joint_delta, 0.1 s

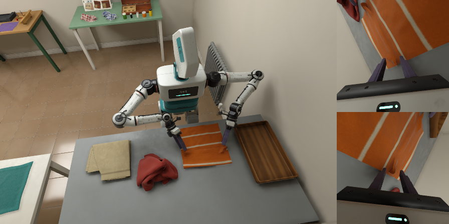R joints 85 43 -103 138 30 -67 -11, 437 -47 43, 62 36 -69, 60 35 72, 50. L joints 79 90 -97 138 52 -36 -56, 436 249 42, 63 -36 -69, -60 35 -72, 50. Torso joints 269. Base. Camera 886 -160 1143, -58 4 -82, 12 99 -4

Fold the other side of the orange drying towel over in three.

R497516497528492489505500 L495534501517514510476500 B500500500
